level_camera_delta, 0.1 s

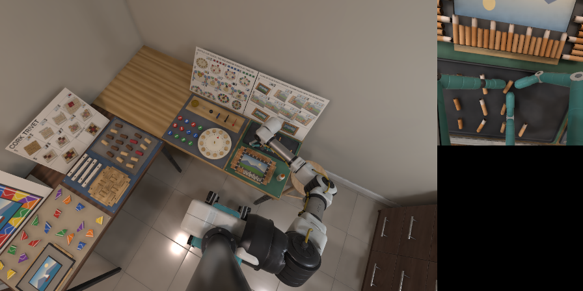R 265 1194 454, 0 100 0, -64 0 77, 18, tips 0 -15 167, 13 8 167, -13 8 168. Camera 1178, 0 93 36, 100 0 0

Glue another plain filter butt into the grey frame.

R500500500500500500490t500505500i496497500m504497500
